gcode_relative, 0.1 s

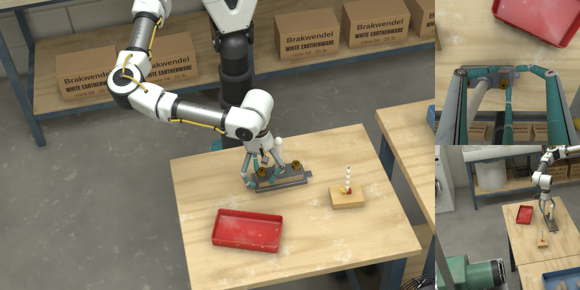R 529 -75 64, 0 0 -100, -57 -82 0, 52, tips 0 -29 200, 25 14 199, -33 23 201. Camera 1693 -390 1519, -67 12 -73, 26 96 -8

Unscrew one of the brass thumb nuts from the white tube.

G91 G1 X4.6 Y4.6 Z-0.2 A0.0 B0.0 C0.0 S40.9
M100 (middle) 1.6 -1.5 0.0
